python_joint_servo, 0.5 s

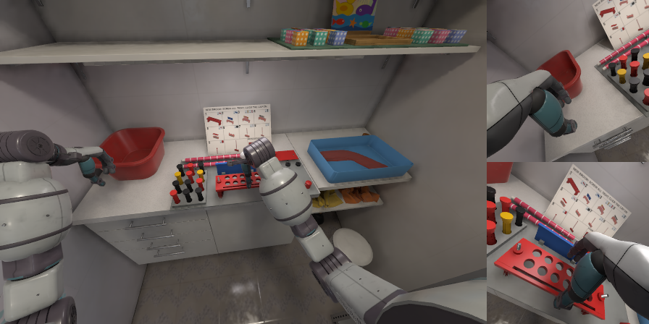R joints 30 14 -22 116 7 -98 26, 639 -100 991, -1 0 -100, 100 -1 -1, 102, tips 21 -3 153, 30 119 155, 5 119 155. L joints 29 29 15 113 33 -102 -2, 616 459 1092, -1 0 -100, -100 1 1, 43, tips 21 -26 153, 30 -89 155, 6 -90 154. Torso joints 564. Base. Head -8 42. Camera 116 -11 1551, 74 -10 -67, -14 -99 0
right.servo_j([0.532, 0.238, -0.391, 2.021, 0.117, -1.707, 0.460])
right.gripper.move(0.102)
right.move_thumb(0.021, -0.003, 0.153)
right.move_index(0.030, 0.119, 0.155)
right.move_middle(0.005, 0.119, 0.155)
left.servo_j([0.503, 0.511, 0.265, 1.978, 0.568, -1.782, -0.026])
left.gripper.move(0.043)
left.move_thumb(0.021, -0.026, 0.153)
left.move_index(0.030, -0.089, 0.155)
left.move_middle(0.006, -0.090, 0.154)
torso.move(0.564)
base.move(0.000, 0.000, 0.000)
head.move(-0.138, 0.734)

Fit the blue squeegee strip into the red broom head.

right.servo_j([0.547, 0.251, -0.401, 2.023, 0.135, -1.716, 0.475])
right.move_thumb(0.021, -0.004, 0.153)
right.move_index(0.030, 0.120, 0.155)
right.move_middle(0.005, 0.120, 0.155)
left.move_thumb(0.022, -0.026, 0.153)
left.move_middle(0.006, -0.089, 0.154)
